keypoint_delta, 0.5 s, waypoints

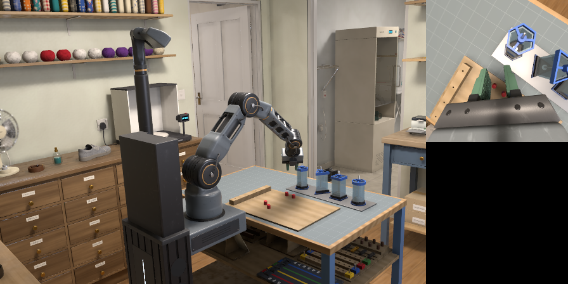R 345 554 1861, 6 82 57, 99 -1 -10, 28. Base. Camera 695, -1 22 98, 100 6 0

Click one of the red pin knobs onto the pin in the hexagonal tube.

R477570465480499494481500508 B500500500
